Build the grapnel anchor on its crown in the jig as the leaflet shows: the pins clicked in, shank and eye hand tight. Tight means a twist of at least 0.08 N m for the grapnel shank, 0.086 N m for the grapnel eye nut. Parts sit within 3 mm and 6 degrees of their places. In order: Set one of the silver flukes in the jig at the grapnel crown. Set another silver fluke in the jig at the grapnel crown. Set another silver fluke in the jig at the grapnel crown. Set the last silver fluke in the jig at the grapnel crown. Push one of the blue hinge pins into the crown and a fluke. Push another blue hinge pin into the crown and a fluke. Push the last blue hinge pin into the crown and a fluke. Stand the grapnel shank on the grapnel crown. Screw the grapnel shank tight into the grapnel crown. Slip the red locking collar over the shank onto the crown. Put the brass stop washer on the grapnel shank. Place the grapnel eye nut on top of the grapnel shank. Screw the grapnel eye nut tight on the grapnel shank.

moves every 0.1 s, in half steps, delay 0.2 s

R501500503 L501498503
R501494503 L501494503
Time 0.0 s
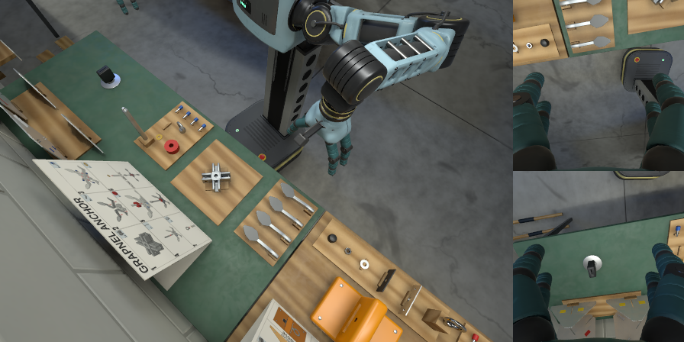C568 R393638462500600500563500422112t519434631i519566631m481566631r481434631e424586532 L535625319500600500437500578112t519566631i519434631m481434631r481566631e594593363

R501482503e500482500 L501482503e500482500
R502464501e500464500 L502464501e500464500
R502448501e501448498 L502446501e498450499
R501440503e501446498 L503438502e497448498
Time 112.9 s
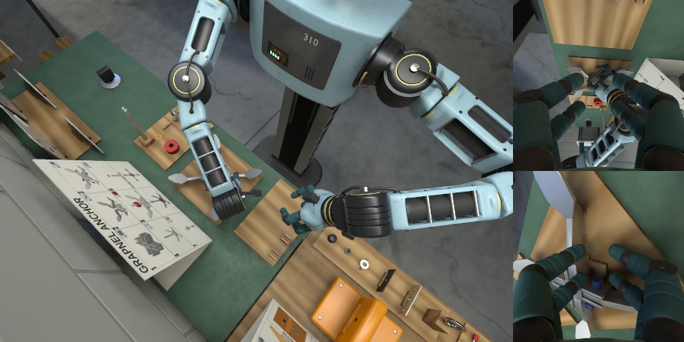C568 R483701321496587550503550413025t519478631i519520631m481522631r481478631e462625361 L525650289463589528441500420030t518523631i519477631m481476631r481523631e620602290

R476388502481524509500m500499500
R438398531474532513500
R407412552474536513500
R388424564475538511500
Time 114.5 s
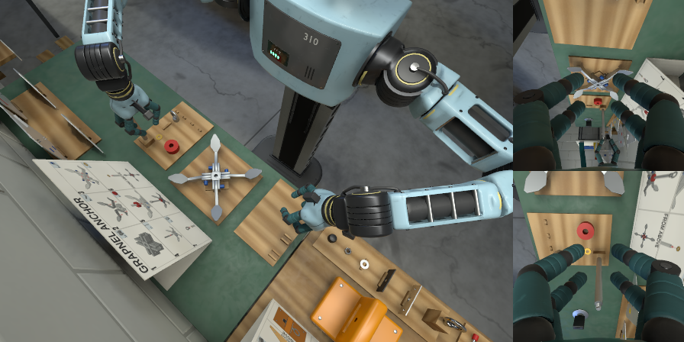C568 R422651353500600501435501424028t519478631i519522631m481522631r481478631e418599426 L525650289463589528441500420030t518523631i519477631m481476631r481523631e620601290

R443504554
R470502531
hold
R498500503
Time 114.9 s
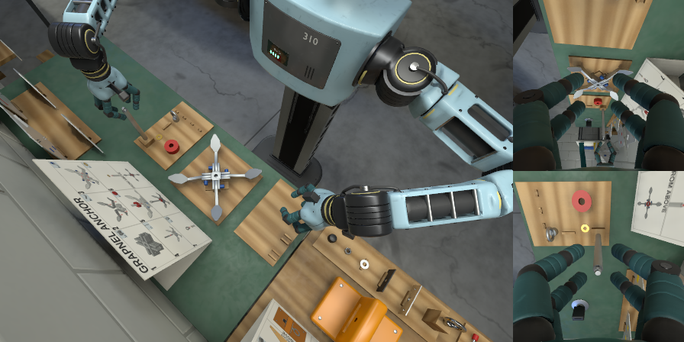C568 R408651364501600500434500425028t519478631i519522631m481522631r481478631e421599439 L525650290463589527441500420030t518523631i519477631m481476631r481523631e620601290

hold
hold
R501512503
R502526504
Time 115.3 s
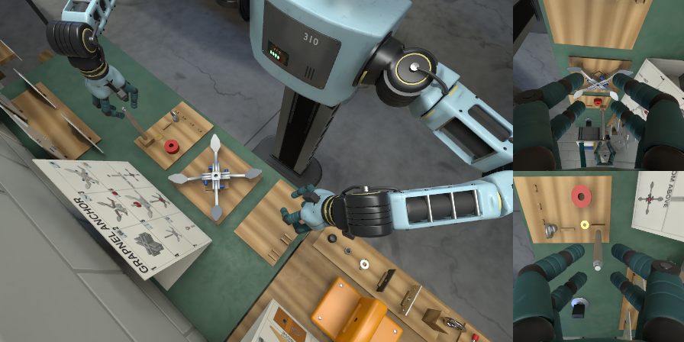C568 R407652365500600500434500425028t519478631i519522631m481522631r481478631e421599441 L525650289463589528441500420030t518523631i519477631m481476631r481523631e620601290

R502538504
R502542504
R501540503
R502532501
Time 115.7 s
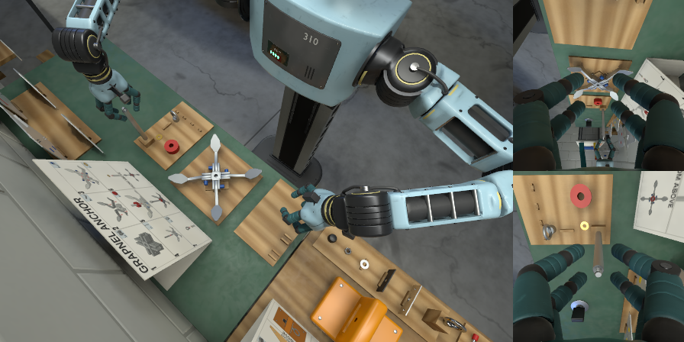C568 R407656365500600500434500425028t519478631i519522631m481522631r481478631e421600441 L525650289463589527441500420030t518523631i519477631m481476631r481523631e620601290

R502520501
hold
hold
hold
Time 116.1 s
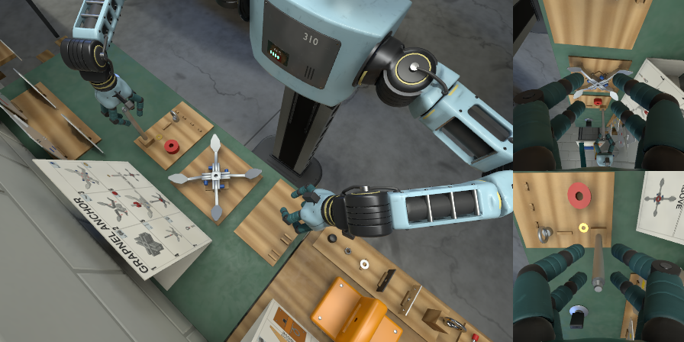C568 R407662365500600500434500425028t519478631i519522631m481522631r481478631e421602441 L525650289463589527441500420030t518523631i519477631m481476631r481523631e620601290

Rt500505500i500495500m500495500r500505500
hold
Ri500495500m500495500r500505500
Rt500505500i500495500m500495500r500505500
Ri500495500m500495500r500505500
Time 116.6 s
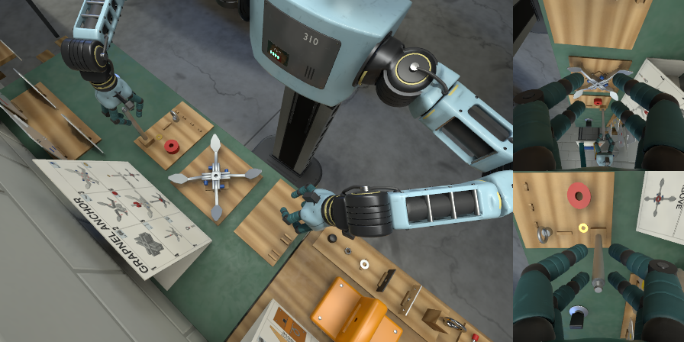C568 R407662365500600500434500425020t519482631i519518631m481518631r481482631e421602441 L525650289463589527441500420030t518523631i519477631m481476631r481523631e620601290

Rt500505500i500495500m500495500r500505500
Rt500505500i500495500m500499500r500501500
Rt500505500i500495500m500501500
Rt500505500i500495500r500500499
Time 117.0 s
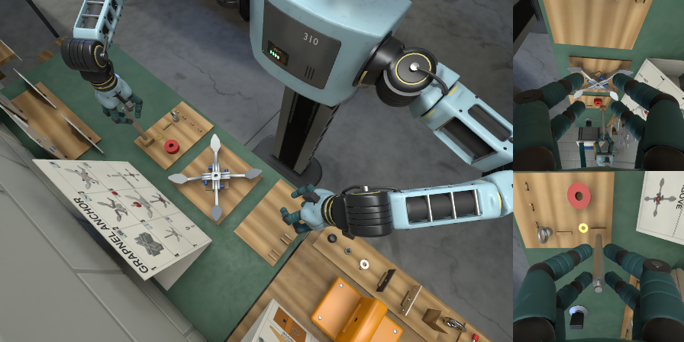C568 R407662365500600500434500425009t519487631i519513631m481515631r481485632e421602441 L525650289463589527441500420030t518523631i519477631m481476631r481523631e620601290

Rt500505500i500495500
Rt500505500i500495500m500499500
Rt500501499i500497498m500495498r500505498
Rt500507496i500488493m500485494r500515495
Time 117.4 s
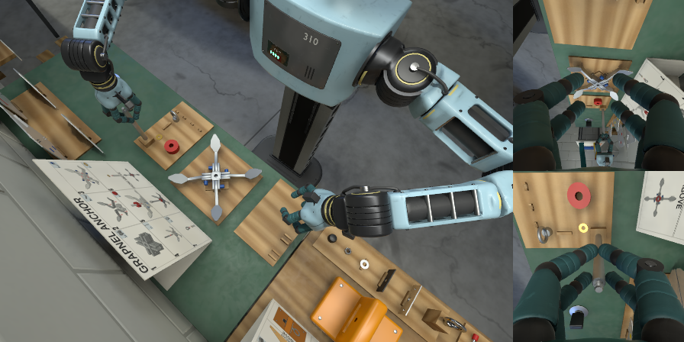C568 R407662365500600500434500425000t519493631i519507631m481516631r481485631e421602441 L525650289463589527441500420030t518523631i519477631m481476631r481523631e620601290

Rt500514492i500478486m500475488r500525488
Rt500518489i500473482m500469483r500530483
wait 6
R503480502
R503460502
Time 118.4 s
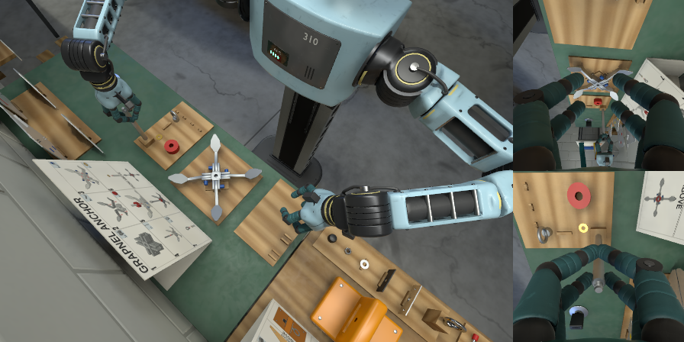C568 R407662365500600500434500425000t519495629i519505630m481513631r481487630e421602441 L525650289463589527441500420030t518523631i519477631m481476631r481523631e620601290

R504438500
R509430496500496500500e497480494
R542440480500480500500e492482482
R578456462502462501500e491484464 Le498500499
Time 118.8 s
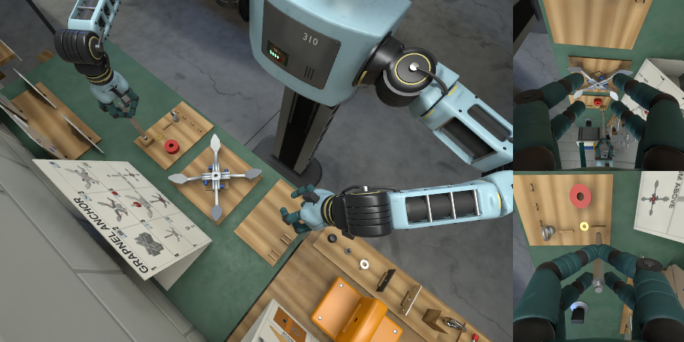C568 R408655365500600500434500425000t519495629i519505630m481513631r481487630e421601441 L525650289463589527441500420030t518523631i519477631m481476631r481523631e620601290

R613478446502446501500
R631490435500436500500
R639496433500432500500
R642498432500430500500
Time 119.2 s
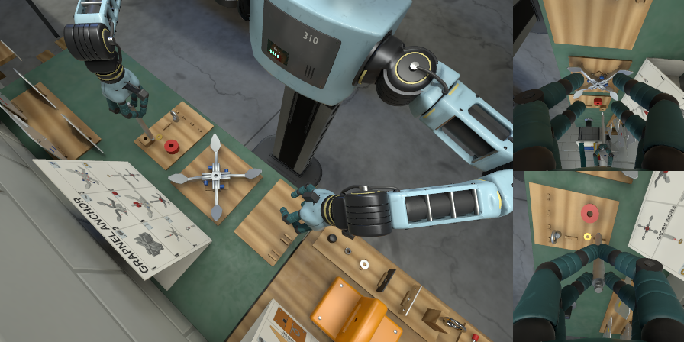C568 R422648358499600500454500411000t519495629i519505630m481513631r481487630e420598436 L525650290463589527441500420030t518523631i519477631m481476631r481523631e620601290

R642498432501430498500e496494389 Le498502499
R642500432499430497500e506494376
R642498432499432497500e516492375
R635500436499434497500
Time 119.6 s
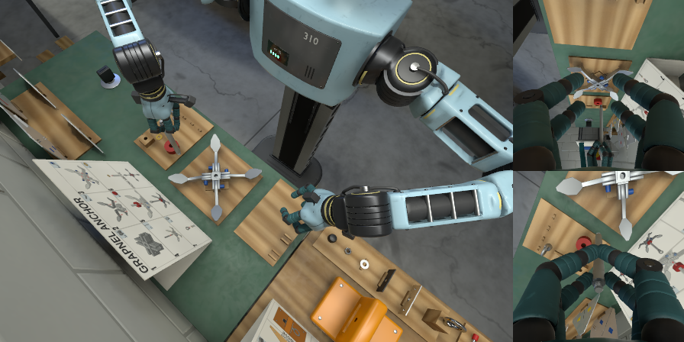C568 R446648346499600501495501400000t519495629i519505630m481513631r481487630e418598419 L525650289463589527441500420030t518523631i519477631m481476631r481523631e620601290

R615504447498444499500
R586510460498458499500m500471483
R550522478498476499500
R523528493498488499500
